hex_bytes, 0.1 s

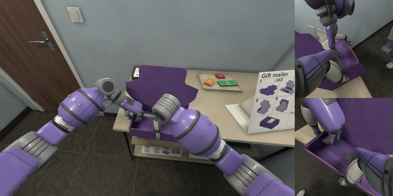R 48 500 260, -5 93 -36, 13 36 92, 67, tips 10 21 124, 21 105 125, 3 103 128, -12 107 122. L -62 488 325, 1 100 0, -99 1 10, 4, tips 14 -31 126, 19 -49 119, 2 -51 121, -10 -38 59. Base. Camera 1359, 0 71 70, 100 0 0

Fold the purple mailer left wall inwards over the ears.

8008008008008008004E88257FB80280080080080080080080080080080380284B800800800FEF800800800800800800800800800800800800800800800
